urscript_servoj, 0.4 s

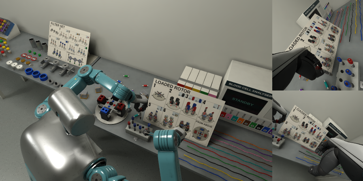R joints 140 77 -68 115 -81 109 -141, 399 -371 311, 0 0 -100, 100 0 0, 51, tips 15 14 124, 21 79 125, 4 80 125. L joints 119 7 -80 97 70 -88 71, 511 -73 173, 1 1 -100, -95 32 -1, 7, tips 16 -35 124, 22 -57 125, 4 -58 125. Torso joints 186. Base. Camera 2 -539 1092, 48 48 -74, 70 -71 0
servoj([2.4457, 1.3440, -1.1862, 2.0003, -1.4165, 1.9076, -2.4596]) # right
rq_move(120) # right
set_thumb([0.015, 0.014, 0.124]) # right
set_index([0.021, 0.079, 0.125]) # right
set_middle([0.004, 0.080, 0.125]) # right
servoj([2.0725, 0.1183, -1.4014, 1.6863, 1.2233, -1.5418, 1.2451]) # left
rq_move(236) # left
set_thumb([0.016, -0.035, 0.124]) # left
set_index([0.022, -0.057, 0.125]) # left
set_middle([0.004, -0.058, 0.125]) # left
set_torso([0.186])
set_base([0.000, 0.000, 0.0000])

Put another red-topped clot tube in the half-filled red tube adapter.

servoj([2.4481, 1.3415, -1.1847, 1.9982, -1.4158, 1.9108, -2.4592]) # right
rq_move(121) # right
set_index([0.022, 0.080, 0.125]) # right
set_middle([0.004, 0.081, 0.125]) # right
servoj([2.0673, 0.4924, -1.2824, 1.8600, 1.4290, -1.4574, 0.7835]) # left
rq_move(255) # left
set_thumb([0.017, -0.049, 0.119]) # left
set_index([0.020, -0.049, 0.122]) # left
set_middle([0.005, -0.052, 0.123]) # left
